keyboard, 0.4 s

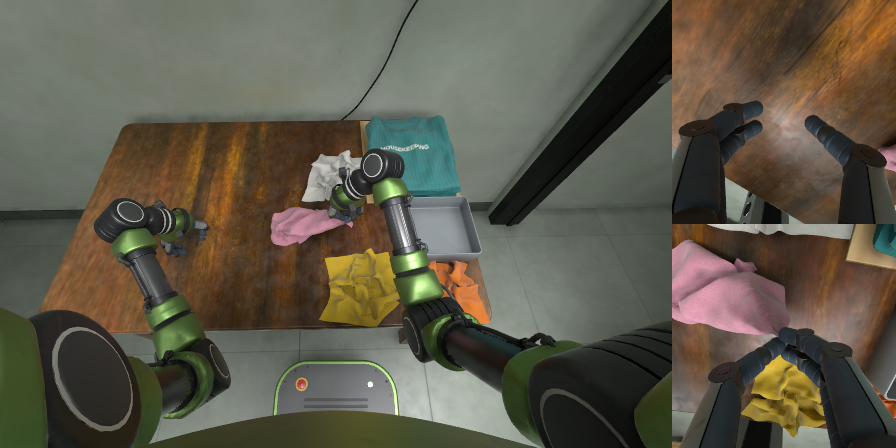R 26 740 448, -3 99 12, 97 0 26, 0, tips 0 -8 145, 12 3 147, -12 3 147. L -402 767 379, -9 99 8, 80 2 60, 44, tips 0 31 146, 12 -30 147, -12 -30 147. Base. Head 0 60. Camera 859, 0 87 50, 100 0 0

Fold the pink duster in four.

R> d31 r39 s3 i4 e7 j2
